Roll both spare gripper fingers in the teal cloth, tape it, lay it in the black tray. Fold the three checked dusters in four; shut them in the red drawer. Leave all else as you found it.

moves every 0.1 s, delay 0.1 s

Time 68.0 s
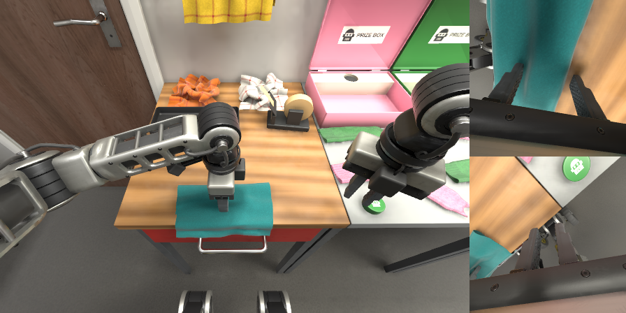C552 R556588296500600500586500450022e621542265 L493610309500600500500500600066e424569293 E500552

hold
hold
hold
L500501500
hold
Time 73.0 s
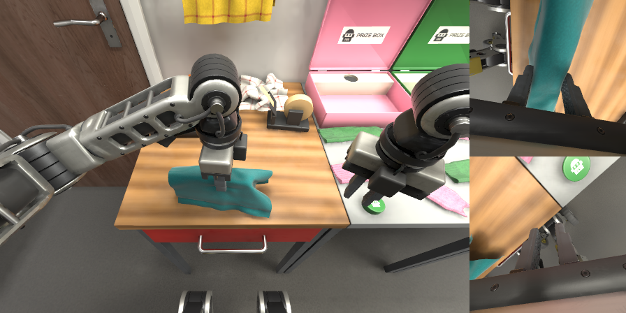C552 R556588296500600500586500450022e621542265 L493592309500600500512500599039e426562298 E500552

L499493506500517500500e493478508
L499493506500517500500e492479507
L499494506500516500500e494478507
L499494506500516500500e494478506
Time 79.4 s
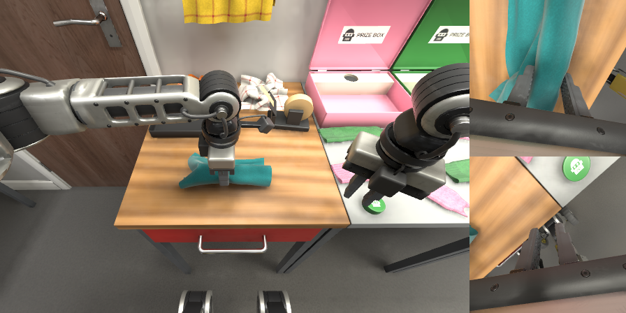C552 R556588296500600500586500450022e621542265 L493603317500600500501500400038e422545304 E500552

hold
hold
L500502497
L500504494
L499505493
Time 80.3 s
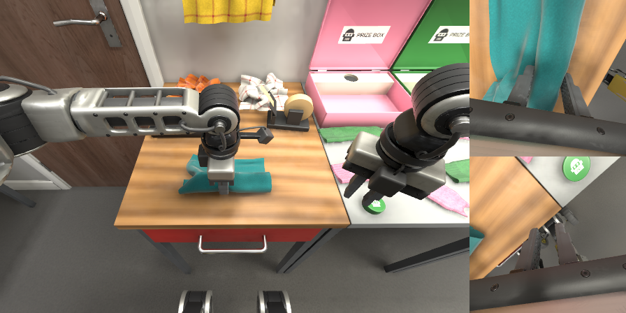C552 R556588296500600500586500450022e621542265 L493606314500600500500500400038e421547303 E500552

L500504495
L501503495
L500503495
L499504495
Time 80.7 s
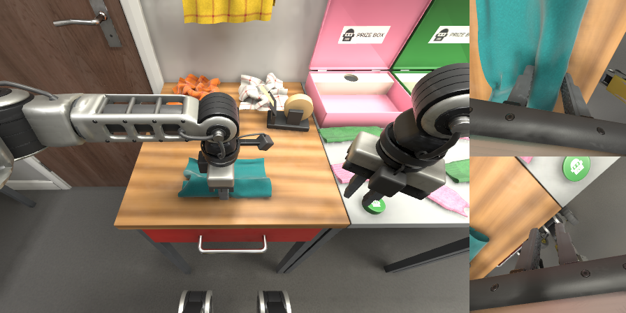C552 R556588296500600500586500450022e621542265 L493608311501600500500500400038e421548302 E500552

L500505495
L500504496
hold
hold
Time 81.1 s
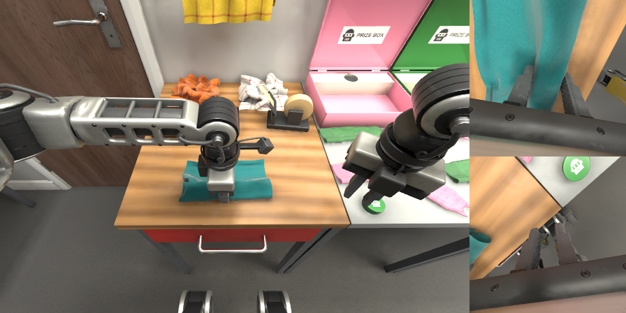C552 R556588296500600500586500450022e621542265 L493609310501600500500500400038e421548302 E500552

hold
L499503497
R500500500 L499502495
L500501494
L500501495
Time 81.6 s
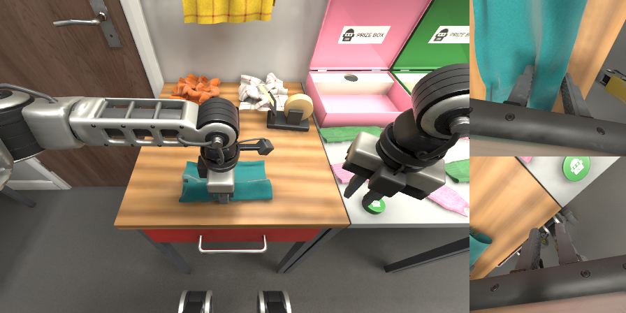C552 R556588296500600500586500450022e621542265 L493608309501600500500500400038e421548302 E500552

L500501495
L500501495
L500501495
L500501495
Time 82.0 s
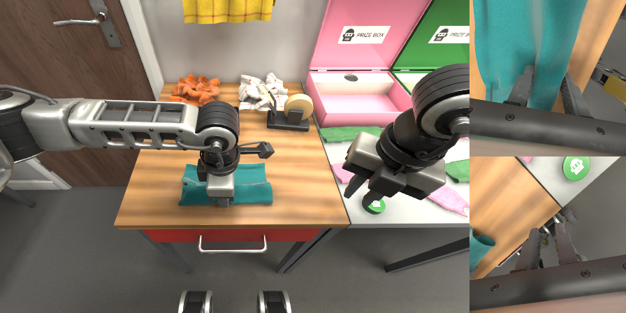C552 R556588296500600500586500450022e621542265 L493608307501600500500500400038e421549302 E500552

L499501496
L499501496
L500501495
L500501495
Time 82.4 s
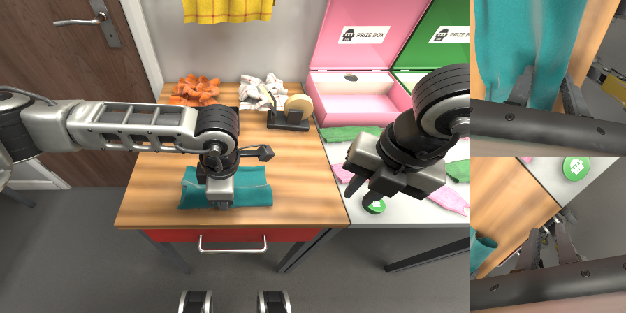C552 R556588296500600500586500450022e621542265 L493608305501600500500500400038e420549302 E500552

L500501495
L500501496500500501500
L500501496
L500501495
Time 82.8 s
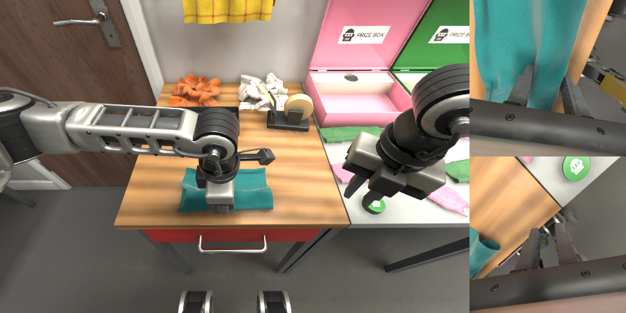C552 R556588296500600500586500450022e621542265 L493608303500600500500500400038e421549302 E500552

L500501495
L500501495
hold
hold
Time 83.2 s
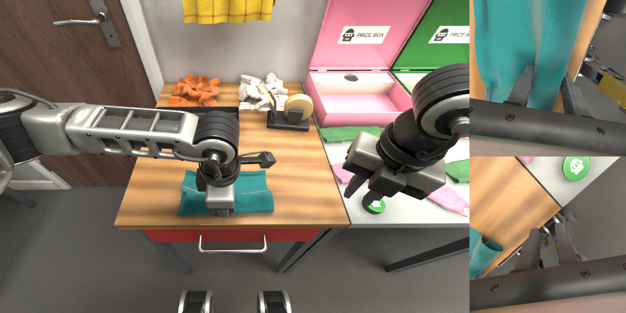C552 R556588296500600500586500450022e621542265 L493608301500600500500500400038e421549302 E500552

hold
L500501501500500501534
L500500502
L500499504
L500498505
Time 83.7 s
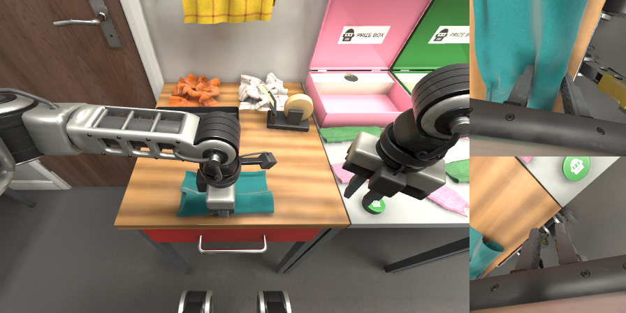C552 R556588296500600500586500450022e621542265 L493608301500600500500500400038e421549302 E500552

hold
hold
hold
hold
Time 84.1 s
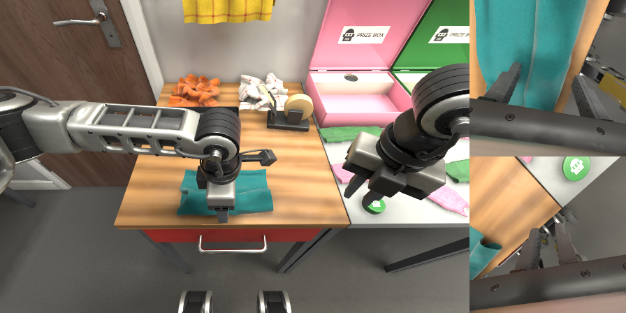C552 R556588296500600500586500450022e621542265 L493608303499600500500500400072e421549302 E500552

L500501500
L500502499
L500503498499500499500
L500504498
L500504499
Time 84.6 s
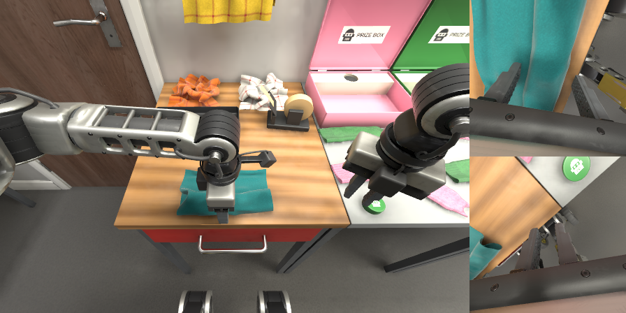C552 R556588296500600500586500450022e621542265 L493609302500600499500499400072e421549302 E500552

L500503499
hold
hold
hold
L500500500500500500460
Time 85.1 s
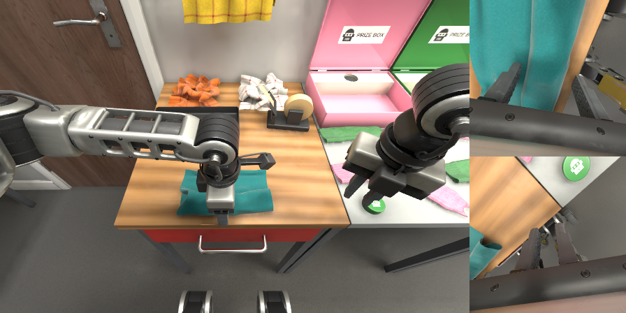C552 R556588296500600500586500450022e621542265 L493610302500600499500499400072e421550302 E500552

L500500500500500500460
L500500500500500500460
L500500500500500500490
L500500500500500500490
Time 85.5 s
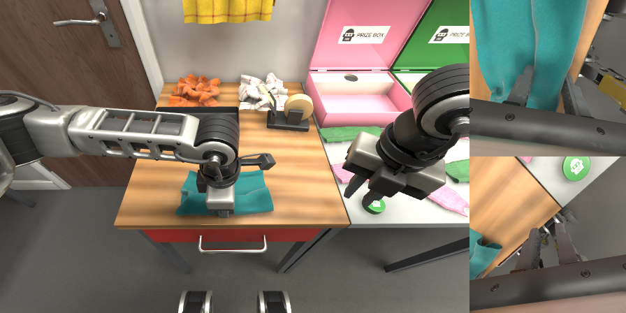C552 R556588296500600500586500450022e621542265 L493610302500600499500499400039e421550302 E500552

L500501500500500500490
hold
L500500500
hold
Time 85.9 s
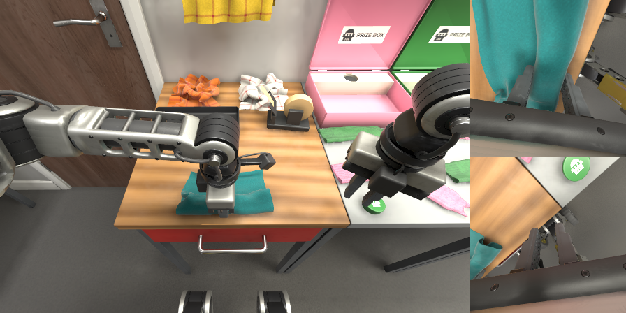C552 R556588296500600500586500450022e621542265 L493610302500600500500500400038e421550302 E500552

hold
hold
hold
L500500500500500500490
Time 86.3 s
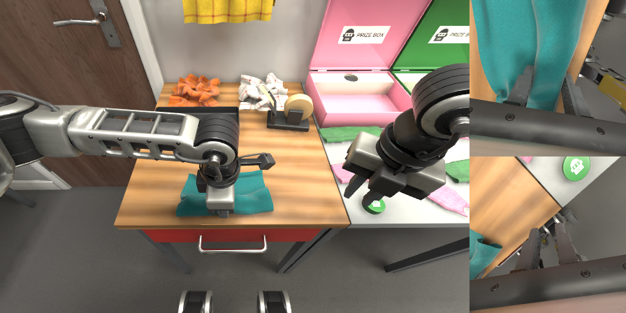C552 R556588296500600500586500450022e621542265 L493610302500600500500500400037e421550302 E500552

L500500500500500500490
L500500500500500500490
L500500500500500500490
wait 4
L500495500498500501500
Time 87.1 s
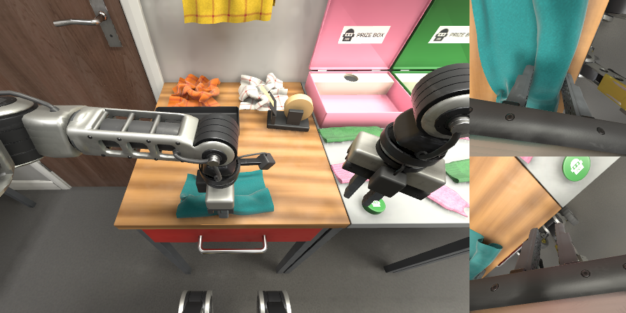C552 R556588296500600500586500450022e621542265 L493610302501600500500500400039e420550301 E500552

L500490500495500501500
L500487500494500500500
L500487499494500500500
L500487499494500501500
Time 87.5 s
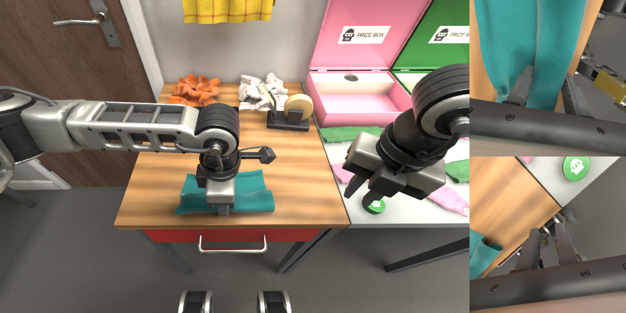C552 R556588296500600500586500450022e621542265 L493607302500600494500494400039e421549302 E500552

L501487499494500500500
L500488498492500500500
L500488497490500500500
L500487496489500500500
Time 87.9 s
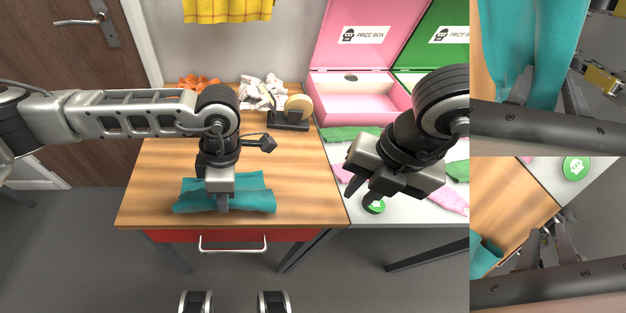C552 R556588296500600500586500450022e621542265 L493601301500599484500484401039e421547303 E500552

L500487496489500500500
L500488496489500500500
L500488495489500500500
L500488494489500500500
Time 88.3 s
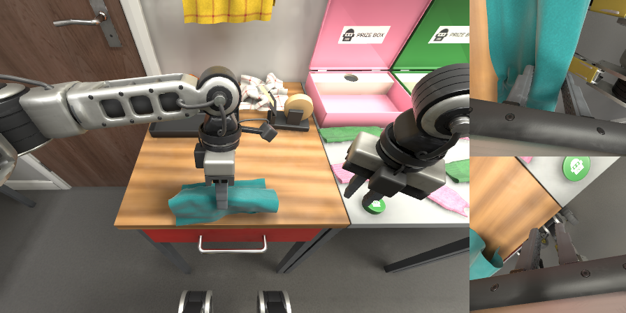C552 R556588296500600500586500450022e621542265 L493596299500595467500467405039e422546303 E500552

L500490492489500500500
L500494489489500500500
L500497485489500500500
L500499482488500500500
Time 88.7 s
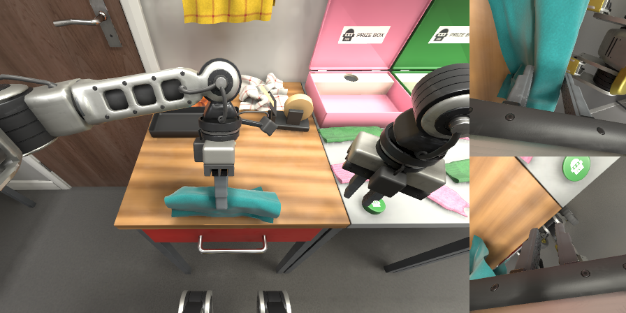C552 R556588296500600500586500450022e621542265 L493592296500588452500452412039e423547303 E500552

L500501480488500500490
L500502481489500500490
L500504482489500500490
L500507486492500501490
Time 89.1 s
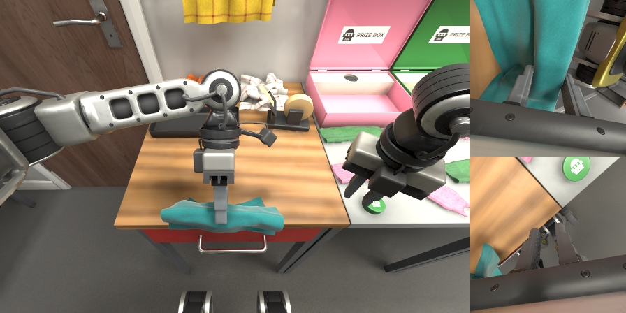C552 R556588296500600500586500450022e621542265 L493592287500578438500438422039e424551302 E500552

L500511490496500501500
L500514492498500500500
L500515493498500499490
L500514494498499500490
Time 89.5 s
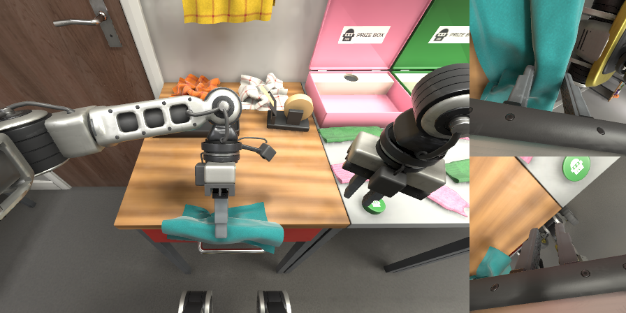C552 R556588296500600500586500450022e621542265 L493596282499573431500431427038e424556300 E500552

L500513494498500500490
L500509496499500500500
L500503499
hold
